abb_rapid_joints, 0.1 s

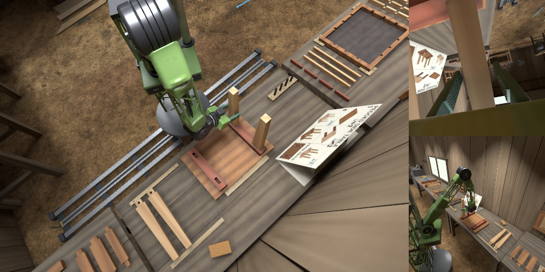R joints -12 37 136 73 62 7, 508 308 212, -38 78 -49, -90 -43 0, 65. Torso joints 643. Base. Camera 993 157 1157, -39 -2 -92, 25 96 -13
MoveAbsJ [-12.3,37.3,136.4,73.4,62.1,6.6], vmax, fine, tool0;
g_MoveTo 65.0;
Set_torso [642.8];
Set_base [0.0,0.0,0.0];

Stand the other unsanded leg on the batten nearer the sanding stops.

MoveAbsJ [-10.5,36.3,135.7,70.8,62.2,9.2], vmax, fine, tool0;
Set_base [0.1,-0.3,0.0];
